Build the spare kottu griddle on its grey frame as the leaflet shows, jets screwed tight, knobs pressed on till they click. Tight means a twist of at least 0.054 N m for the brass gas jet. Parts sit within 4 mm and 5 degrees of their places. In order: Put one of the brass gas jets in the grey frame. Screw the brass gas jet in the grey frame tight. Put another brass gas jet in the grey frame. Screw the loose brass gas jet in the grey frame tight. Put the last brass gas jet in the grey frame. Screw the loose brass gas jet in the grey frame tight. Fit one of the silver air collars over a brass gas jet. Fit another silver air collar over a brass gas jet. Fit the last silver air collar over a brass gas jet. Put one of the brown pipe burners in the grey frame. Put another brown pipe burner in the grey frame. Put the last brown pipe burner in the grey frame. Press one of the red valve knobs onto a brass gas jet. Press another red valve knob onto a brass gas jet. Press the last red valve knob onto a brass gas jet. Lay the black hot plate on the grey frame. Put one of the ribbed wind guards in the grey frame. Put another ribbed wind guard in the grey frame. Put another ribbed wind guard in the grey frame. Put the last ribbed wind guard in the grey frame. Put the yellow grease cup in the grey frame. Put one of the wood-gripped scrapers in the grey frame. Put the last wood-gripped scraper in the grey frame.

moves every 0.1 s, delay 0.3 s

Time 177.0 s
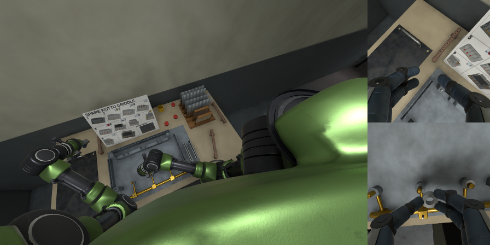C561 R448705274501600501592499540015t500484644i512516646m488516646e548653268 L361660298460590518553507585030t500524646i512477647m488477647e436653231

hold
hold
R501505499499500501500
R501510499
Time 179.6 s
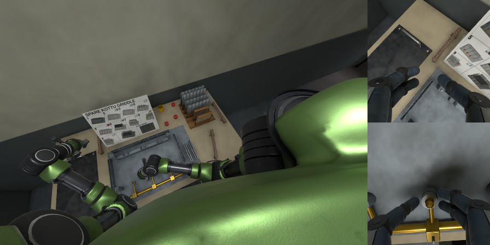C561 R445718273500600499592501540030t500476645i512523646m488523646e547653268 L361660298460590518553506585030t500524646i512477647m488477647e436653231

R498447509
R494438516
R492434522
R489432527
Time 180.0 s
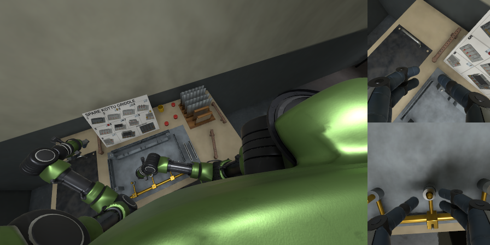C561 R445706274499600499592501540034t500474645i512525646m488525647e547653268 L361660298460590518553506585030t500524646i512477647m488477647e436653231

R488433530
R488434532
R488437531
R490445527
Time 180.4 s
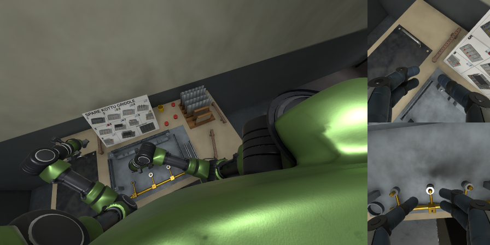C561 R441684282499600499592501540034t500474645i512525647m488525647e538653270 L361660298460590518553506585030t500524646i512477647m488477647e436653231

R492457521
R496474513
hold
hold
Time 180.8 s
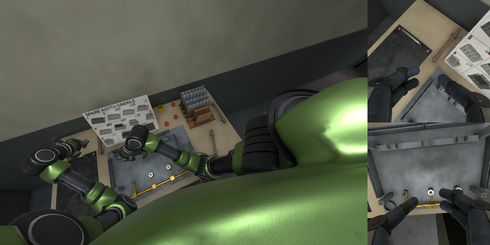C561 R437664292499600499592501540034t500474645i512525647m488525647e525651275 L361660298460590518553506585030t500524646i512477647m488477647e436653231

hold
hold
B500496500
B500485500
B500469501
